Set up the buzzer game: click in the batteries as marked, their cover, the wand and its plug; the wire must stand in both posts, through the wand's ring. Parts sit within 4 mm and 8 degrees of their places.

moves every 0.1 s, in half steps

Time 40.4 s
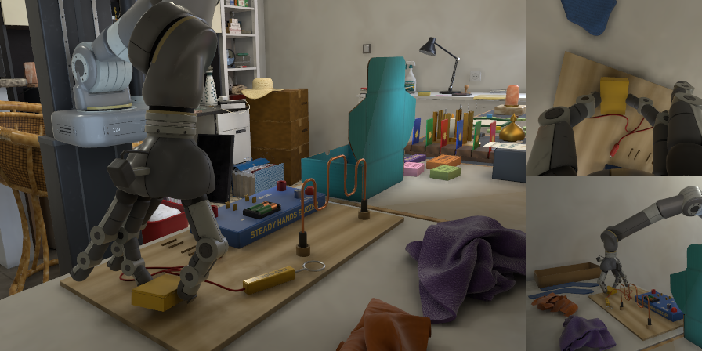C514 R467564374488597480408497539039t500467675i530605672m500529677r470601674e466463480

R492480483442502524500
R489482478446500524500r500498501
R493482479455500520500
R494486485470500514500
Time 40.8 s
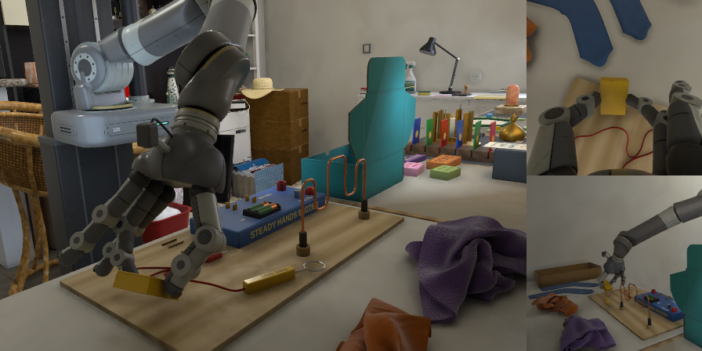C514 R464559368474580446409498541039t500467675i530604673m500529677r470598675e480469498

R495490491483500508500
R499496496
R500500498498500502500
R500500500
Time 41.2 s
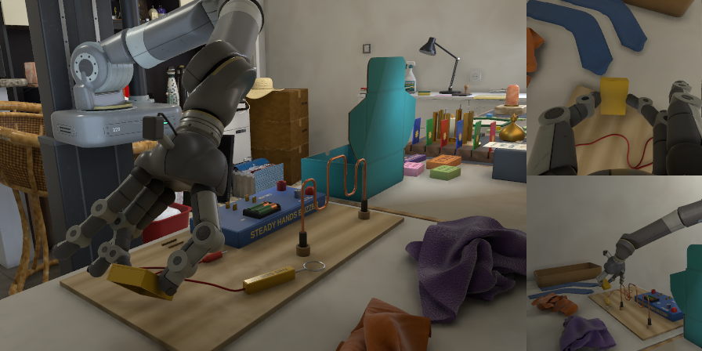C514 R464558367472575440409498541039t500467675i530604673m500529677r470598676e483472501

hold
hold
R515490535516508490500
R532482571533516479500
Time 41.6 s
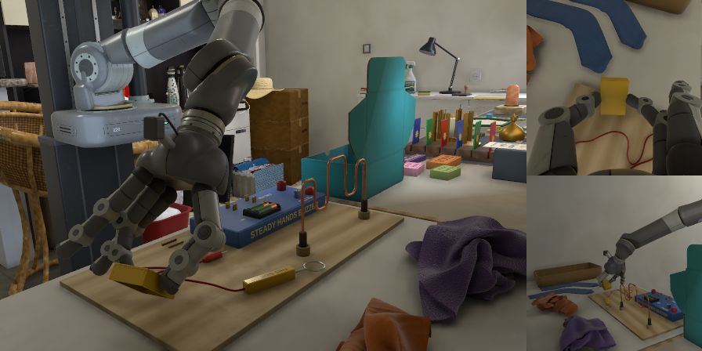C514 R464558368471576441409498542039t500467675i530604673m500529677r470598676e482470502

R543474591544520472500
R546476598551522471500
R548480600553522471500
R548486602551522471500
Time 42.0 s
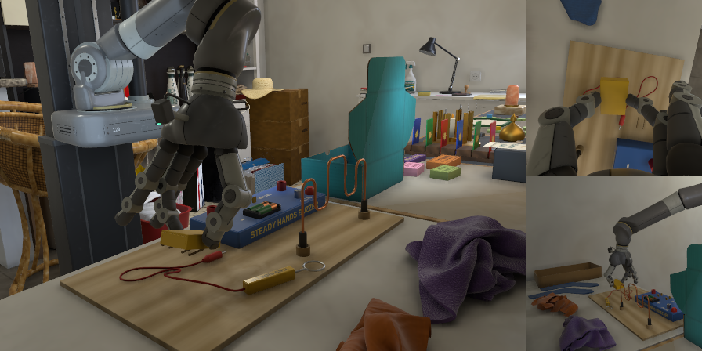C514 R475553392484596478418500557039t500467675i530604673m500529677r470598676e475456500

R550492604542518474500
R549496606531512482500
R553498611518506490500
R553500611
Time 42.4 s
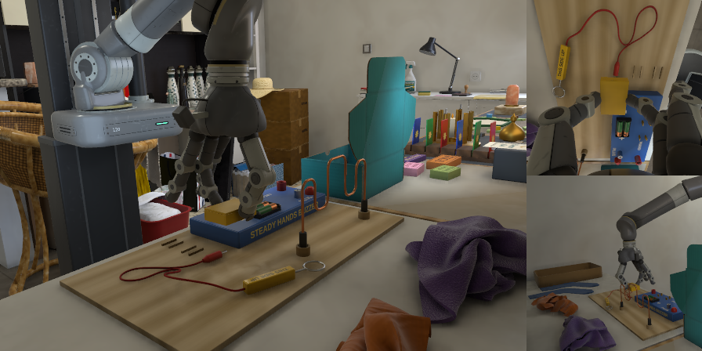C514 R486552415497600500423497564039t500467675i530604673m500529677r470598676e472447506

R546502600504500499500
R539506582
R531508565
R523508550
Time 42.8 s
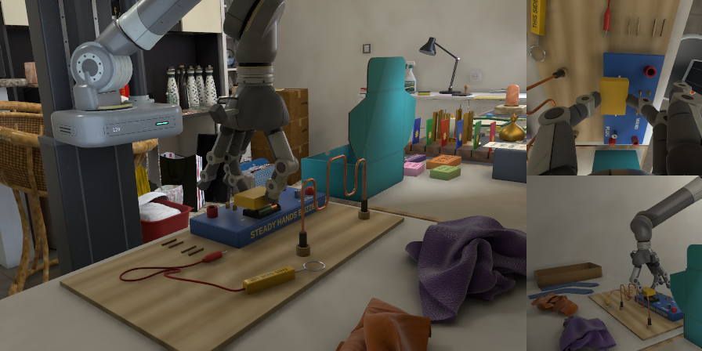C514 R495553434498600502423497564039t500467675i530604673m500529677r470598676e474443520

R512506528
R503504507
hold
hold
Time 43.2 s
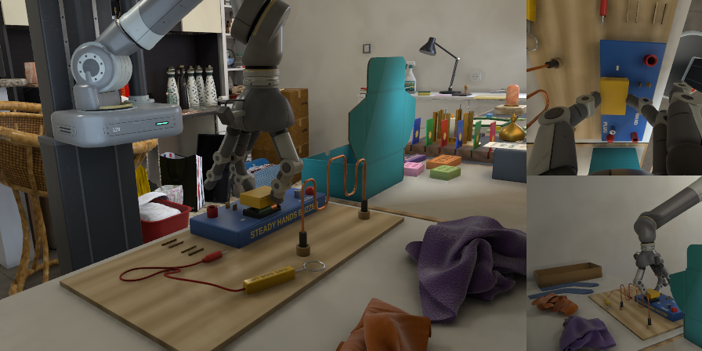C514 R497554438497600502423497564039t500467675i530604673m500529677r470598676e474443522

R500500502
hold
R500500500
hold
Rt500532488i500504497m500454478r500499500
R498502502t500534486m500451475
R498506502500498502500t500535486m500450474r500499500
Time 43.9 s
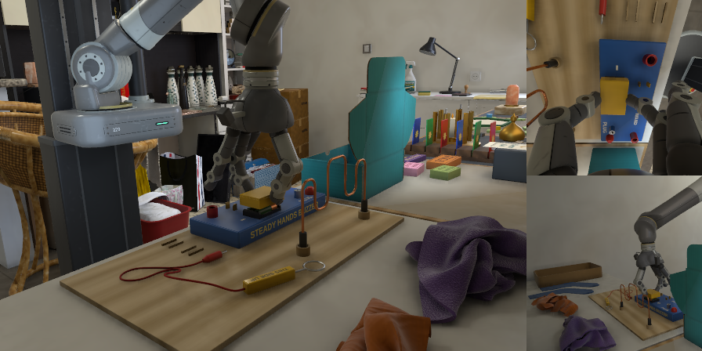C514 R497555438497600502423497564039t500467675i530602674m500529677r470596676e474443522

R498512502r500498500
R500516502
R500516500
R500514500
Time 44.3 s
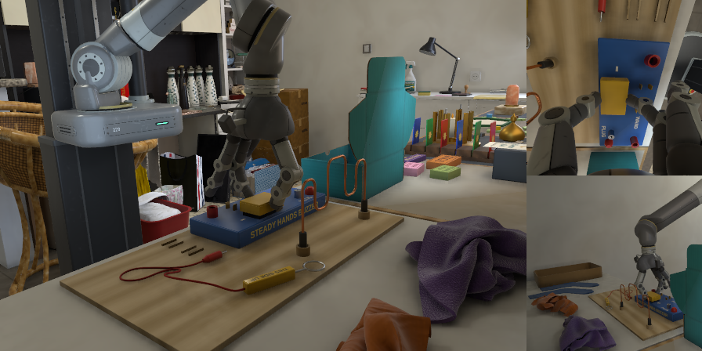C514 R497558438497600502423496563039t500467675i530602674m500529677r470594676e475445522

R500516500
R498518500
R498518500
R498522500
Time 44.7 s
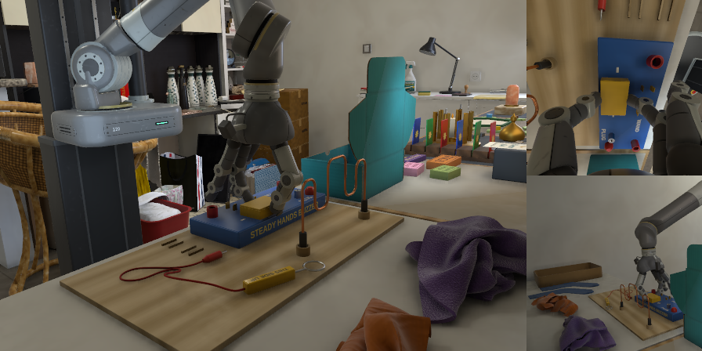C514 R497560438497600502423497563039t500468675i530602674m500530677r470594676e476446522

R500524500500500500500
hold
hold
R500510502t500526491i500505497m500460483
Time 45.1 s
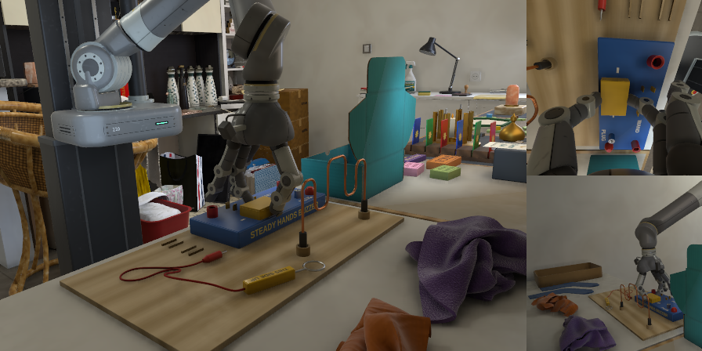C514 R497560438497600501423497563039t500468675i530602674m500530677r470594676e476446522

R498500502t500509498i500502499m500485497
R500498500t500499500i500501500m500500501
R500498500t500498500m500502500
R500496500t500498500m500503500
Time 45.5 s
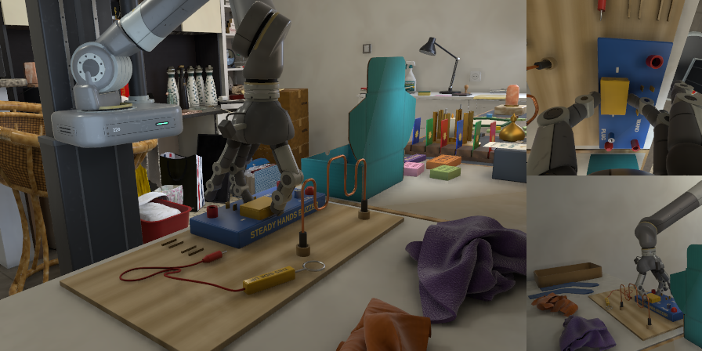C514 R496560438497600502423496563044t500465675i530602674m500532678r470594676e476446522

R500492500t500497499i500499501m500503499
R500484500t500495500i500511493m500506500r500514493
R499476496500502500500t500495500i500512492m500505500r500517491
R500478474500504500500t500497501i500517488r500521488
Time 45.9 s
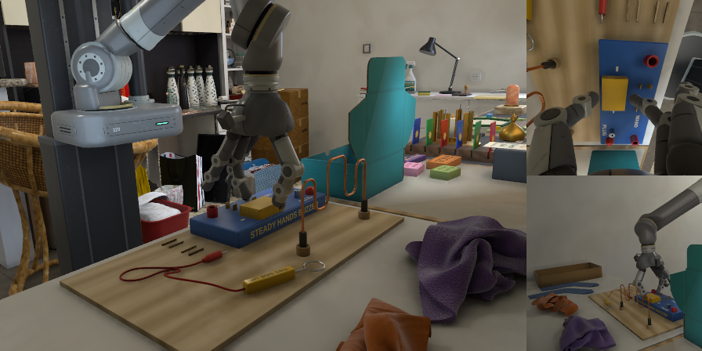C514 R497556437497600502423497564053t500461675i530612668m500537678r470607669e475444522

R498484447502508500500r500515490
R492490418502514500500i500505496r500512491
R484494401502516500500i500505496r500508493
R481500396502516500500i500505496r500506495
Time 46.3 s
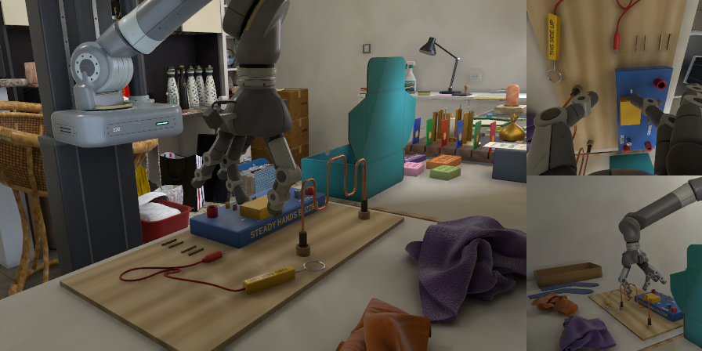C514 R494554419496600504430495572055t500460676i530619662m500538678r470622659e475450509

R483504394502516500500
R493510396500518500500i500504496
R505516398500516500500i500503497
R519522412500514500500
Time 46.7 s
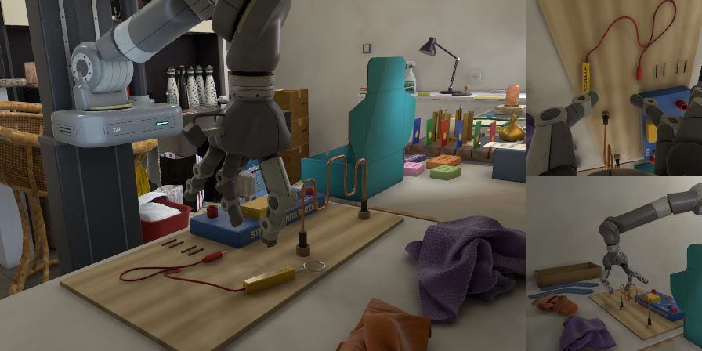C514 R493556396495600506440492580055t500460676i530624658m500538678r470625657e472464488

R525524427500512500500
R526518445498508498500
R520512458
R514508476
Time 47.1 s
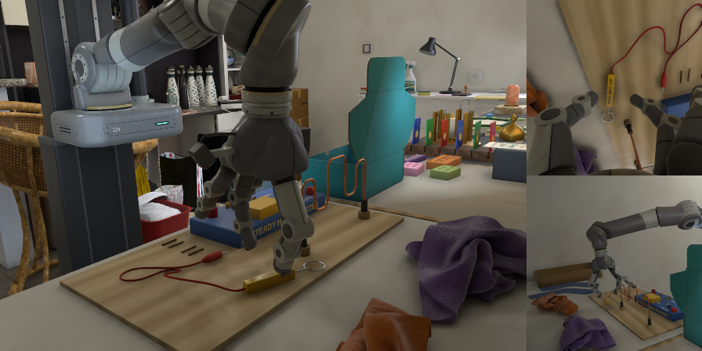C514 R498560385496600506444492583055t500460676i530625657m500538678r470625657e466478473

R505506493
hold
hold
R500500500500500500500
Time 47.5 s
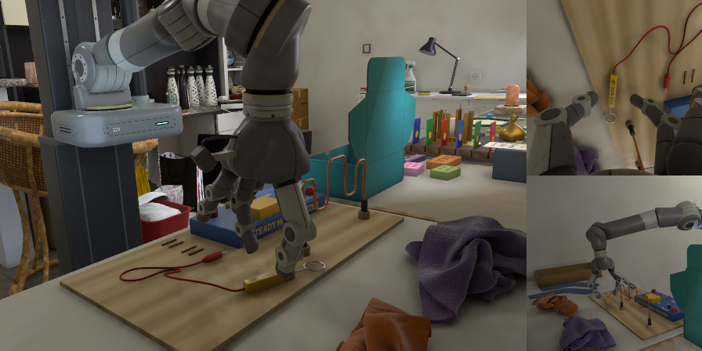C514 R498560385497600506444493583055t500460676i530625657m500538678r470625657e466479472

hold
hold
R504512501500504500500t500504500m500496500
R508524501500506500500t500512500m500489500
